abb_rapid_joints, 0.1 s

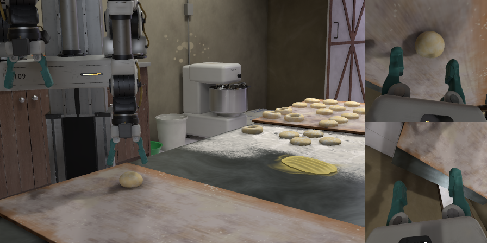R joints -21 26 2 103 -1 51 24, 446 -17 296, 1 0 -100, 0 100 0, 72. L joints 2 48 1 136 3 -13 -4, 328 184 75, 15 1 -99, -2 100 0, 72. Torso joints 758. Camera 1490 250 409, -98 7 -20, 7 100 -2
T_ROB_R: MoveAbsJ [-20.9,25.5,2.2,102.6,-1.2,51.3,23.6], vmax, fine, tool0;
T_ROB_R: g_MoveTo 72.0;
T_ROB_L: MoveAbsJ [1.9,48.3,0.8,135.8,3.2,-12.8,-3.6], vmax, fine, tool0;
T_ROB_L: g_MoveTo 72.0;
Set_torso [758.0];

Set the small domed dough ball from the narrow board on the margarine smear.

T_ROB_L: MoveAbsJ [2.2,49.5,0.8,135.2,3.0,-13.4,-3.7], vmax, fine, tool0;
